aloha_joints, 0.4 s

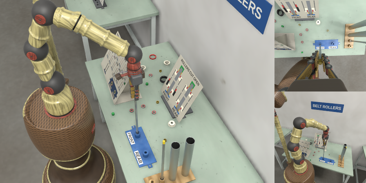R joints 1 -8 23 107 0 57 -29, 473 -2 362, 0 0 -100, 48 -88 0, 11. Torso joints 169. Base. Camera 691 -1049 1539, -13 67 -73, 99 16 -3
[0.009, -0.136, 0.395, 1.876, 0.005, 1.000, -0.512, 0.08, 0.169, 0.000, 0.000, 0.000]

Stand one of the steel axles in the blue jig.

[0.010, -0.131, 0.409, 1.885, 0.005, 0.972, -0.514, 0.00, 0.169, 0.000, 0.000, 0.000]
